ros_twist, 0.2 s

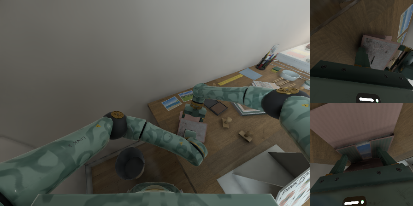R 454 -213 25, -47 15 -87, -30 -95 0, 88. L 375 -170 24, 56 -15 -82, 78 -23 58, 0. Base. Head 0 50. Camera 155 0 588, 64 0 -77, 0 -100 0

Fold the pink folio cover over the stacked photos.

right_twist: {linear: {x: 0.000, y: 0.000, z: 0.000}, angular: {x: 0.00, y: 0.00, z: 0.00}}
right_gripper: {position: 0.088}
left_twist: {linear: {x: 0.023, y: -0.008, z: -0.001}, angular: {x: 0.05, y: 0.05, z: 0.00}}
left_gripper: {position: 0.000}
cmd_vel: {linear: {x: 0.000, y: 0.000}, angular: {z: 0.00}}
head: {pan: 0.00, tilt: 0.00}
